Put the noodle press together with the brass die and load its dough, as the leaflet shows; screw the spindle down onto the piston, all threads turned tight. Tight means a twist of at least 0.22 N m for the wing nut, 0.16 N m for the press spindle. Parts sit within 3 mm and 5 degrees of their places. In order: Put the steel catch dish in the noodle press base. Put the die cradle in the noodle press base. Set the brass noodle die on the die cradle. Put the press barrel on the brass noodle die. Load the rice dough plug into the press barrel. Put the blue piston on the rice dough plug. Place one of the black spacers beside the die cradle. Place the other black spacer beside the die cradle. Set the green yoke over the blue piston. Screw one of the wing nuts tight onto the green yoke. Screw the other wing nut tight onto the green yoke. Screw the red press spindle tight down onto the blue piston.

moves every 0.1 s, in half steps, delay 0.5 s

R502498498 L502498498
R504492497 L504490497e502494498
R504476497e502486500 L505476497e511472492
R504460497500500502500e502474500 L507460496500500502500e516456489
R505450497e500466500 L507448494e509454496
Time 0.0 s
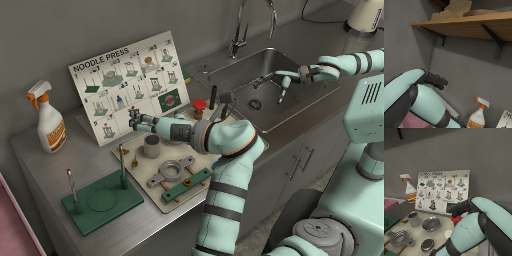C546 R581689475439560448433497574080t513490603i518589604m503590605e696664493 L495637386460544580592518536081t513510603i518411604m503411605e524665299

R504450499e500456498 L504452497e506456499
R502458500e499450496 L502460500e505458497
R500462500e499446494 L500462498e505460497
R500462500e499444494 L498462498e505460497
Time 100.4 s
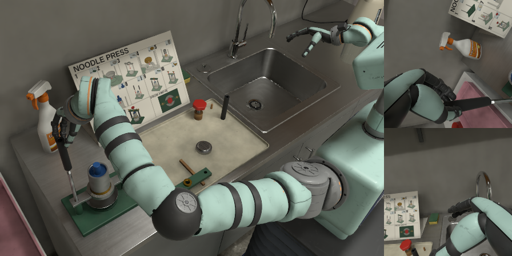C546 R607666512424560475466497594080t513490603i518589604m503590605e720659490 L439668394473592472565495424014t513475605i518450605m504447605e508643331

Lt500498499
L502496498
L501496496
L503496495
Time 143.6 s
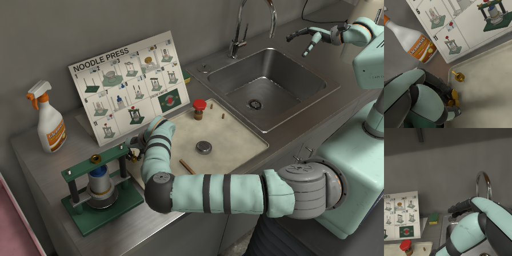C546 R607666512424560475466497594080t513490603i518589604m503590605e720659490 L474739445500600500595500469014t513474604i518449605m503446605e501676365

L495428468500534500500
L495442466500536500500
L495450468500536498500
L494456469500536498500
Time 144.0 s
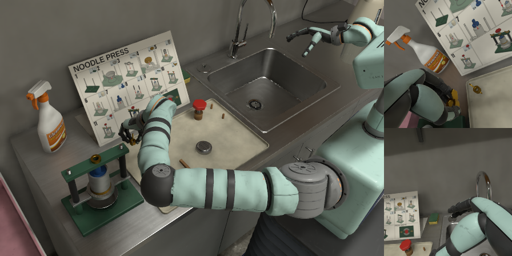C546 R607666512424560474466497594080t513490603i518589604m503590605e720659490 L474714442500600500592500461014t513473604i518449605m503446605e500661357

L495462468500536500500
L495466468500534500500m501505498
L495468466500534500500
L495468466500536500500
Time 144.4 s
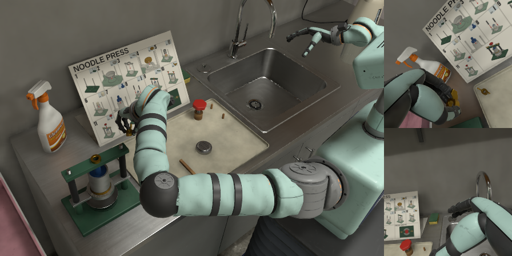C546 R607666512424560475466497594080t513490603i518589604m503590605e720659490 L472700436500600500579500438014t513473604i518449605m503446605e501654346

L495470468500536498500
L496472470500534498500
L496474470500534500500
L496484472500530500500
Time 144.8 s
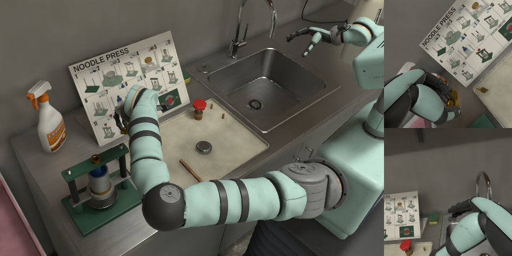C546 R607666512424560475466497594080t513490603i518589604m503590605e720659490 L471693430500600500562500421014t513473604i518449605m503446605e503652340

L497494476500526500500
L500508482500520500500
L500520488500514500500
L500524492
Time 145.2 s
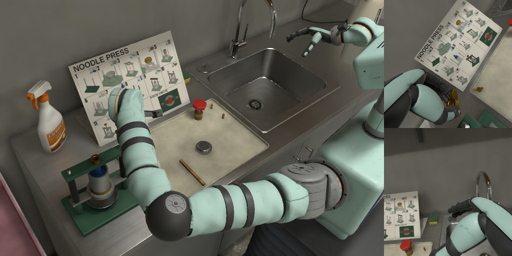C546 R607666512424560475466497594080t513490603i518589604m503590605e720659490 L470686423500600500538500408014t513474604i518449605m504446605e505650334

L502518498
hold
hold
L504496497
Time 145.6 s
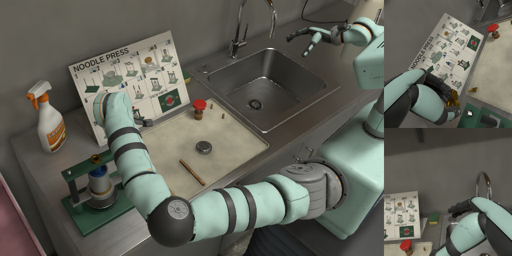C546 R607666512424560475466497594080t513490603i518589604m503590605e720659490 L469686418500600500519500402014t513474604i518449605m504446605e506651332

hold
L502498498
L504502497502500502500
L507504496505500503500
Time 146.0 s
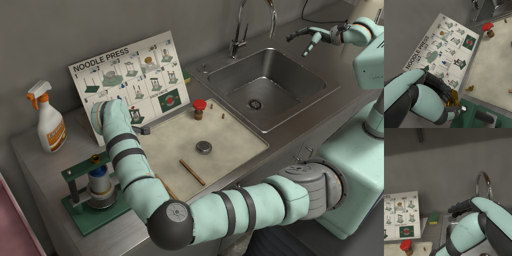C546 R607666512424560475466497594080t513490603i518589604m503590605e720659490 L469690418500600500516500401014t513474604i518449605m504446605e506652331

L505504497505500503500
L504504497
L502506498
L502506498
